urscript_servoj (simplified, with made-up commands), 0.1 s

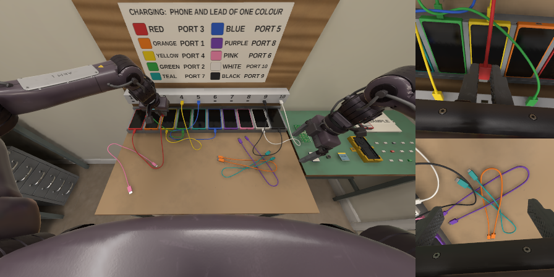R joints 120 82 -120 110 -81 15 35, 410 -359 177, 3 25 -97, -99 12 0, 110. L joints 100 44 -107 92 -63 -9 135, 611 218 156, 39 -2 -92, 3 100 -1, 15. Torso joints 738. Base. Head 0 55. Camera 127 -1 638, 57 0 -82, 0 -100 0
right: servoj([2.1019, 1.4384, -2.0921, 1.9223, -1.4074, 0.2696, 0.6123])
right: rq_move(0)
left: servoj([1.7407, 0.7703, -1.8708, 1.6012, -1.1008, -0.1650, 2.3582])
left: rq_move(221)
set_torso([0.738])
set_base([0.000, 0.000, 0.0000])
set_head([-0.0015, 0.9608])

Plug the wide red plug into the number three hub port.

right: servoj([2.1043, 1.4395, -2.0904, 1.9230, -1.4116, 0.2713, 0.6121])
left: servoj([1.7247, 0.6617, -1.8906, 1.3871, -1.0701, -0.1033, 2.3001])
left: rq_move(255)
set_torso([0.737])
set_base([0.000, 0.000, -0.0002])
